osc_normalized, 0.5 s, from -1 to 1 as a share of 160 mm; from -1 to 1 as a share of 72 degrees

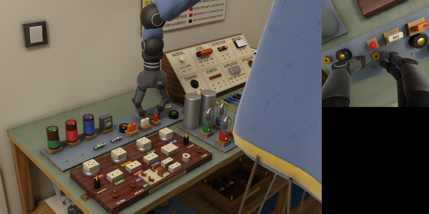R 737 -150 43, -1 0 -100, 42 91 0, 26, tips 0 -25 177, 15 23 178, -15 23 178. Base. Camera -166 665 670, 65 -62 -44, -68 -73 4

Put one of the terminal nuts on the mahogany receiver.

[-0.003, 0.006, -0.079, 0.000, 0.000, 0.000, 0.66, 0.000, 0.000, 0.000, 0.000, 0.000, 0.000, 0.000, 0.000, 0.000, 0.000, 0.000, 0.000]
